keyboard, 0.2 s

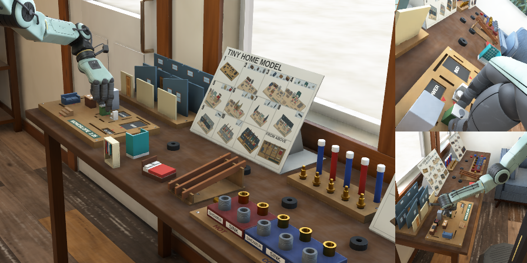R -304 686 2035, 6 100 -7, 57 -9 -82, 6, tips 20 38 148, 21 73 150, 8 54 75, -13 52 67. Base. Camera 721, 1 36 93, 100 -2 0

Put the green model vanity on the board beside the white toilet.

> x6 thumb 0 -3 1 index 0 2 1
